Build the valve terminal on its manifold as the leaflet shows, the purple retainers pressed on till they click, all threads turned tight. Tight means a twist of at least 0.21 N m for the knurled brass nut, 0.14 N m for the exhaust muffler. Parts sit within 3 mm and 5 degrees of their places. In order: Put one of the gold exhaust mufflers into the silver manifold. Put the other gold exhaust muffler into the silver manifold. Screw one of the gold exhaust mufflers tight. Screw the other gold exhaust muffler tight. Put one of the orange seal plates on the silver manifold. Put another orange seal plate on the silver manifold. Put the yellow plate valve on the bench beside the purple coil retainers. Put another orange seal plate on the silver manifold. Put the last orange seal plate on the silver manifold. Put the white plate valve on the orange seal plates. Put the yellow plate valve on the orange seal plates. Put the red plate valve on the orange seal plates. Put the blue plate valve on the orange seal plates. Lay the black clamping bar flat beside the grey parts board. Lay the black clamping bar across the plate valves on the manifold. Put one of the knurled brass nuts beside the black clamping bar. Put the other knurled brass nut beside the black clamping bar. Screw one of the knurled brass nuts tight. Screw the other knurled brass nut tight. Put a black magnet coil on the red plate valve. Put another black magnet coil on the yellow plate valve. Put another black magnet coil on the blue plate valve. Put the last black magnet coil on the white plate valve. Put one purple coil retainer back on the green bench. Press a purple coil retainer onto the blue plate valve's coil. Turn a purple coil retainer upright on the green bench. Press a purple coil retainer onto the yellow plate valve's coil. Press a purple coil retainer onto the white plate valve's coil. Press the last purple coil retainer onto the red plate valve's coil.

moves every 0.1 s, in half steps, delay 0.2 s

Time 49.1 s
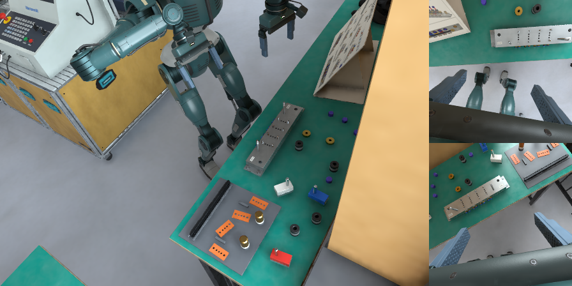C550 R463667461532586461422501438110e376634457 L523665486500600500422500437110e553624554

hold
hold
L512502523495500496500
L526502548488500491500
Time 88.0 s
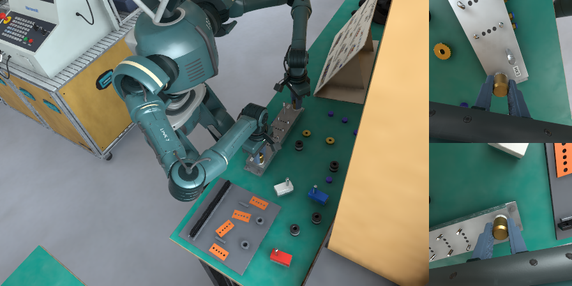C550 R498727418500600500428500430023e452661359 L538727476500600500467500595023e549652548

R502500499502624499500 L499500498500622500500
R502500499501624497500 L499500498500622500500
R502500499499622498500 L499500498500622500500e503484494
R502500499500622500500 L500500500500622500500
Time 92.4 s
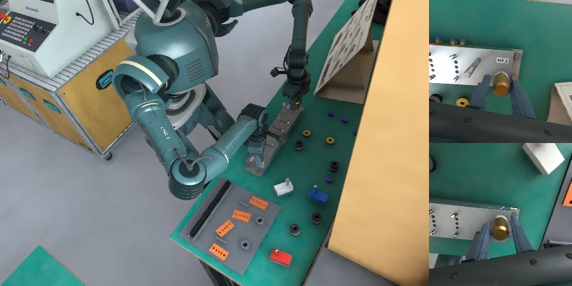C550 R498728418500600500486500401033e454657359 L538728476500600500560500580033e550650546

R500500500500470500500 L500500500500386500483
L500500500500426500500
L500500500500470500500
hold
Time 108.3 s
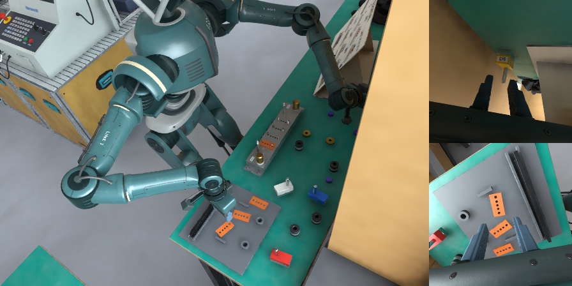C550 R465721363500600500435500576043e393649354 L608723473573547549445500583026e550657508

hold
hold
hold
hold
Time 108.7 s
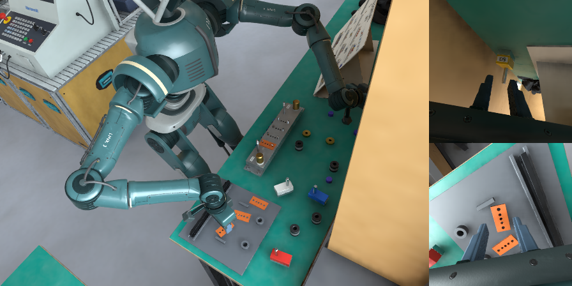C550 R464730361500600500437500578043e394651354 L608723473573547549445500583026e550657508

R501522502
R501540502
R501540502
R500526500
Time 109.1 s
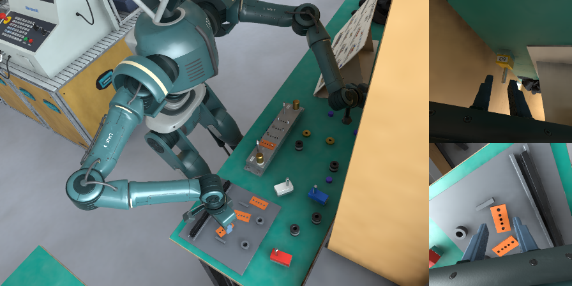C550 R464733362500600500437500578043e394651354 L608723473573547549445500583026e550657508

R500514500
R500510500500500500476
hold
hold
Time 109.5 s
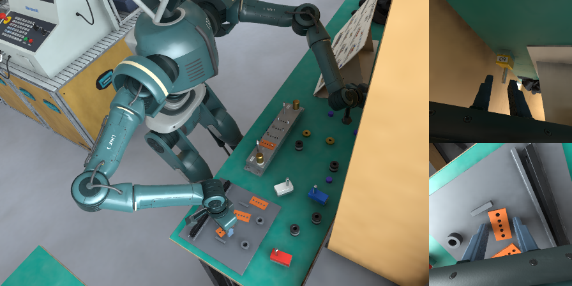C550 R464738362500600500437500578043e396654353 L608723473573547549445500583026e550657508

hold
hold
hold
R500494500
R500468500500504500500
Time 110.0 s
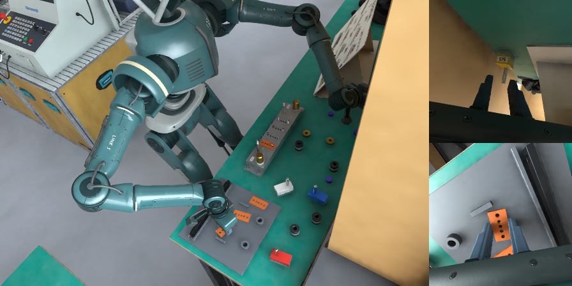C550 R464738362500600500437500578027e396654353 L608723473573547549445500583026e550657508

R502438504500508500500
R508408514500520500500
R515394528500530500500
R529404555500536500500e525490491
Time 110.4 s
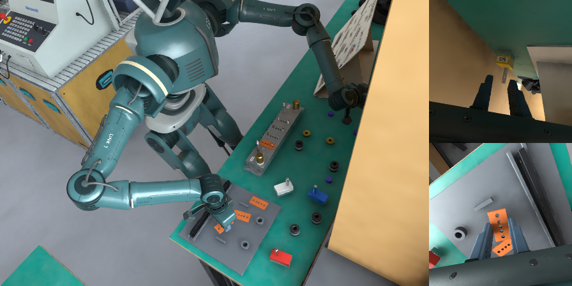C550 R465730362500600500440500580027e394652354 L608723473573547549445500583026e550657508

R543428579501538502500
R558460598501540502500
R563486609503540501500
R565498613502542499500
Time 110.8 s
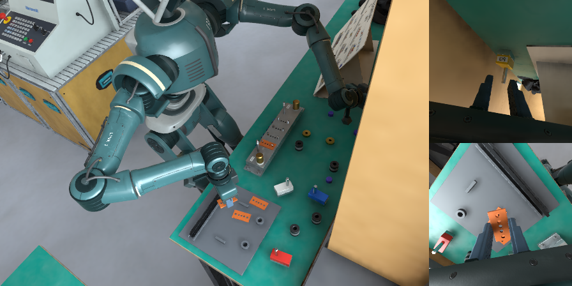C550 R472712375500600500463500593027e398650352 L608723473573547549445500583026e550657508

R563500614500544500500
R563500614500544500500e637532517
R565500613500544500500e637530531
R564500611501544497500
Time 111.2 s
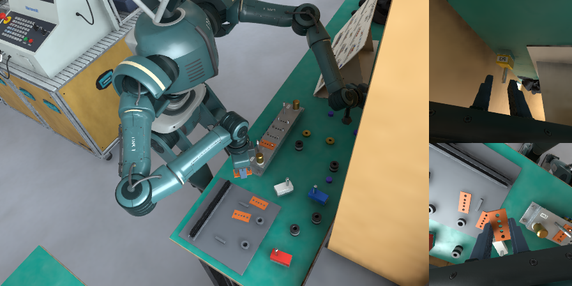C550 R485711398499600500492500600027e423658351 L608723473573547549445500583026e550657508

R563500614501544497500
R563500614500542500500
R562504612500542500500
R561522606502540499500
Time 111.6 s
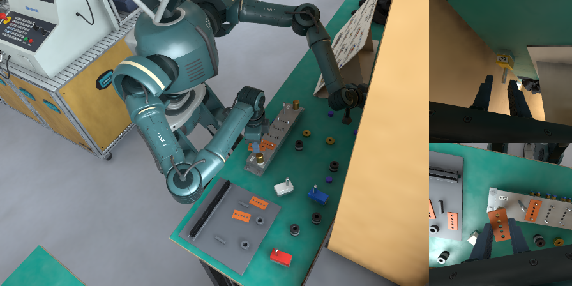C550 R498711421500600500523500597027e451665360 L608723473573547549445500583026e550657508

R554544596502538499500
R539566568502532499500
R522574536501524497500
R507552512501514497500
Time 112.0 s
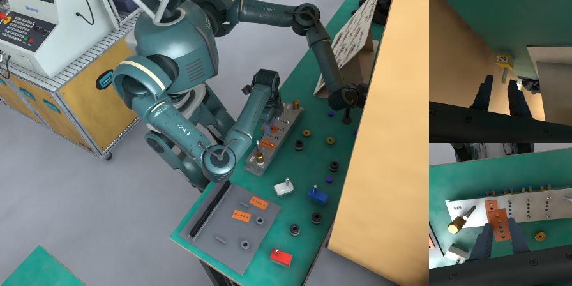C550 R510717442499600500549501587027e471670377 L608723473573547549445500583026e550657508

R501522502
hold
hold
R499512498
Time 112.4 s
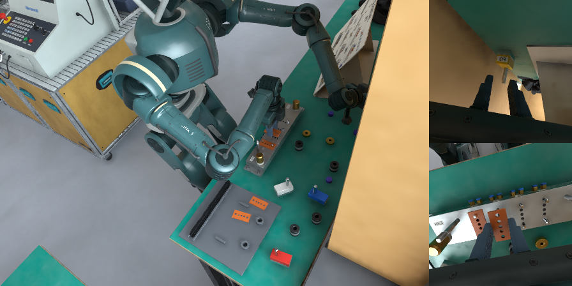C550 R512725445500600500556500583027e472676381 L608723473573547549445500583026e550657508

R502522499
R502524499
R502518499
R500516500
R500514500
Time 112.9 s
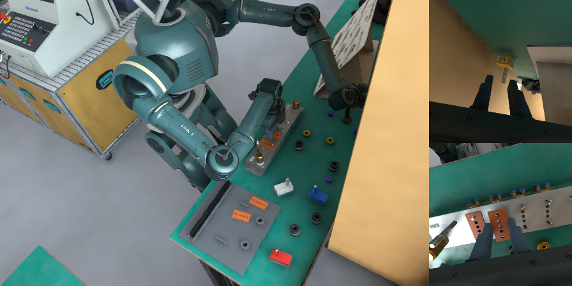C550 R512729445500600500556500583027e471677382 L608723473573547549445500583026e550657508

R500512500
R499510498
hold
hold
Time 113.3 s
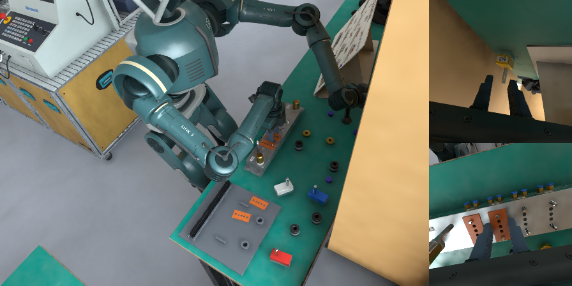C550 R512732445500600500556500583027e471678382 L608723473573547549445500583026e550657508

R500504500498500501510
R500504500498500501506
hold
R499502498500500500500
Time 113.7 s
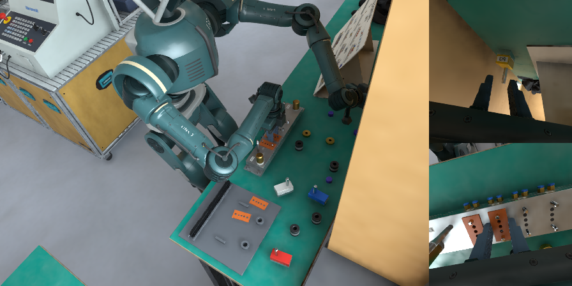C550 R512732445500600500556500583031e471679382 L608723473573547549445500583026e550657508

R499498498
R499472498500494500500
R497440495500484500500 L504500503
R490410478500468500500 L522506520
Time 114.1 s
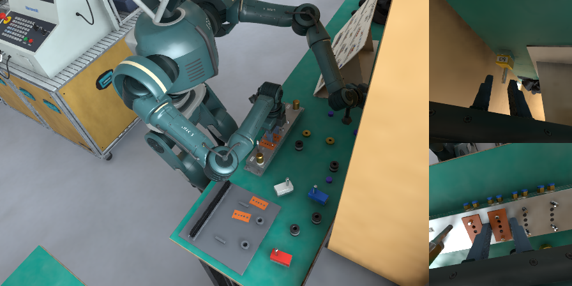C550 R512732445500600500556500583033e471679382 L608723473573547549445500583026e550657508

R479402457500454500532 L541514539
R466422428500444500500 L545516546
R455454404498438501500 L539512543
R448480387498436501500 L532508538
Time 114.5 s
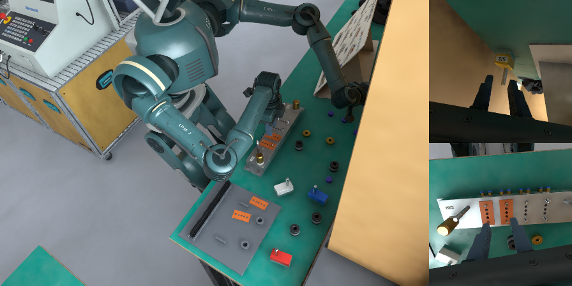C550 R510716440500600500538500592037e471670376 L613724477573547549444500583026e550658510

R446492383501434502500 L528506530
R445498382501434502500 L524504523
R445500382498432501500 L517502514
R446502383498432501500 L511502508
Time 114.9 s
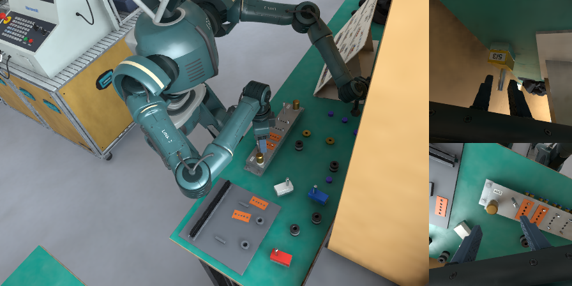C550 R500710419500600500494500600065e453663360 L620726485573547549445500583026e551658514

R446502383500432500500 L507500505500500500474
R446506383500434500500 L504500503
R448514387498434501500
R456544401498436501500
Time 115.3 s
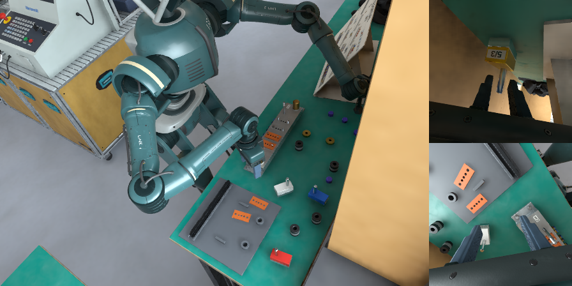C550 R489710394500600500448500586065e427657351 L623726487573547549445500583025e551659515

R464574420498440501500
R477590449500450500500
R488584474500460500500
R496552493500476500500
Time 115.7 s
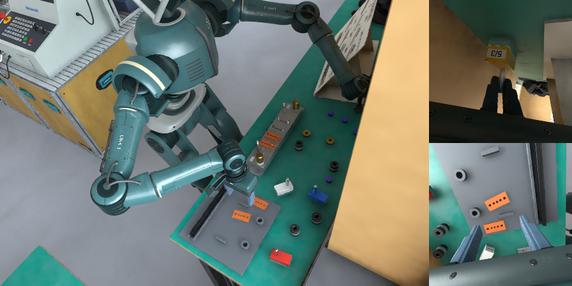C550 R479719374500600500416500555065e409654351 L623726487573547549445500583009e551659515

R500520500
hold
hold
R501518502
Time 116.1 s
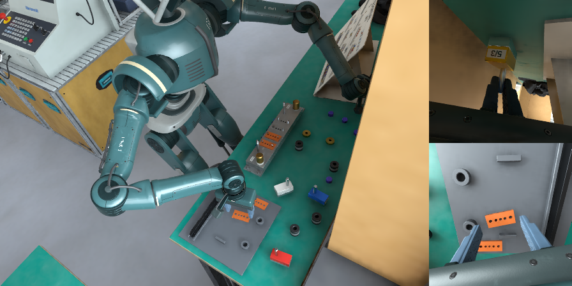C550 R478730371500600500407500538065e407657351 L623726487573547549445500583009e551659515

R502536504e513506500
R501538502500502500500
R502526499
R500516500
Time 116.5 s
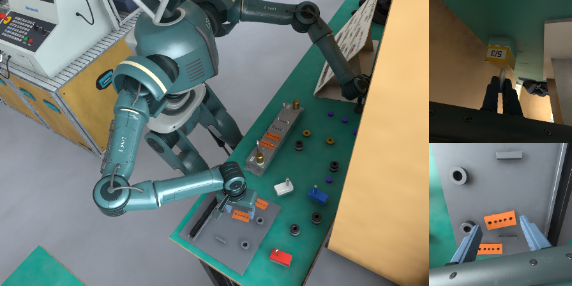C550 R478734371500600501407500538065e409658351 L623726487573547549445500583009e551659515

R500508500500500500482
R500504500
hold
hold
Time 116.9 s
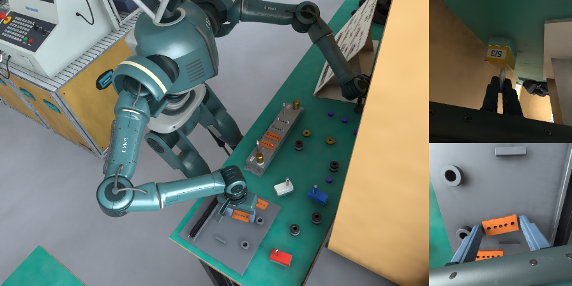C550 R478738371500600500408500539060e410658351 L623726487573547549445500583009e551659515

R500496500
R501468502
R503432505500502500500
R509398520500504500500
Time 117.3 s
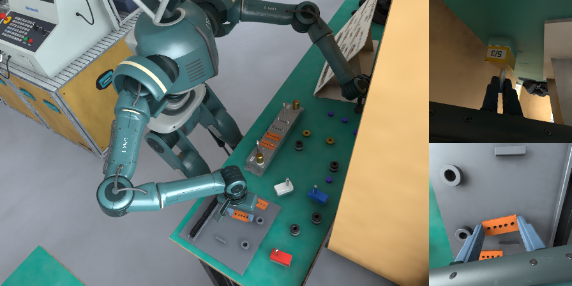C550 R478737371500600500408500539056e410658351 L623726487573547549445500583009e551659515

R518386538500506500500
R532404569500506500500
R546436598501506502500
R556468617499508503500
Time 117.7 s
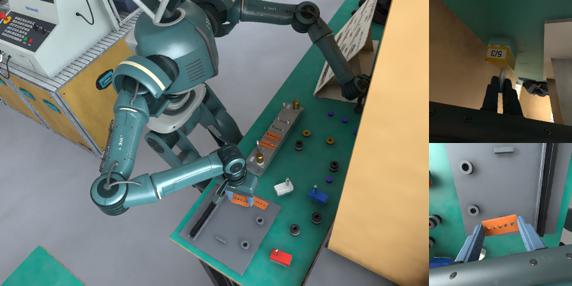C550 R481717376501600500409501542056e409654350 L623726487573547549445500583009e551659515

R560490624501508502500e631520516
R561500626500508500500
R560500624500506500500
R560500624502506499500
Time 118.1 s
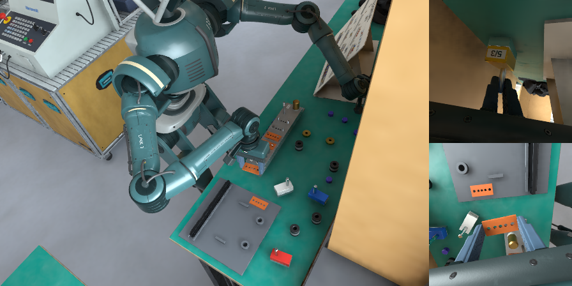C550 R492711400499600500411499546056e432657351 L623726487573547549445500583009e551659515

R560500624502508499500
R559502627502508499500
R561504626499508498500
R558518621499506498500
